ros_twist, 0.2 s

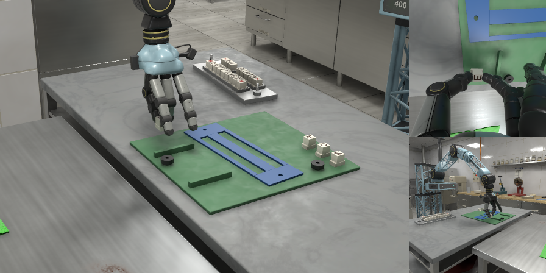R 856 -301 75, 5 12 -99, 33 93 13, 16, tips 0 -22 175, 30 105 172, 0 18 177, -30 105 171. Camera 1883 733 702, -68 -60 -42, -66 75 2

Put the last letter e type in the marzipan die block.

twist: {linear: {x: -0.169, y: -0.053, z: 0.131}, angular: {x: -0.01, y: -0.01, z: -0.55}}
gripper: {position: 0.002}
thumb: {thumb_x: 0.000, thumb_y: -0.005, thumb_z: 0.000}
index: {index_x: 0.000, index_y: -0.015, index_z: 0.003}
middle: {middle_x: 0.000, middle_y: 0.005, middle_z: 0.005}
ring: {ring_x: 0.000, ring_y: -0.016, ring_z: 0.009}
